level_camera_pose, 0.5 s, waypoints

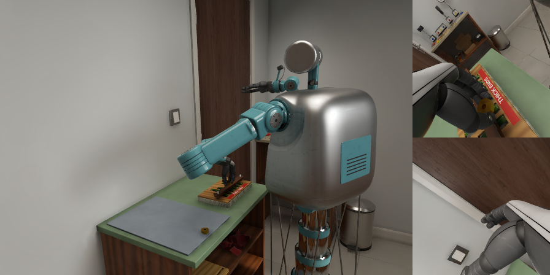R 208 108 1525, -98 3 -17, -16 23 96, 96, tips 15 -12 123, 21 106 124, 4 106 125. L 80 513 1260, 0 100 0, -57 0 -82, 22, tips 15 -28 124, 24 -64 125, 7 -66 125. Base. Camera 615, -1 23 97, 100 4 0
R552527631402503483484523596096t500500500i500500500m500500500 L520628565500600500443500418022t500500500i500500500m500500500 B500500500

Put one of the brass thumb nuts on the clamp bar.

L529626585500600500501500400007t501488497i499507498m500505498
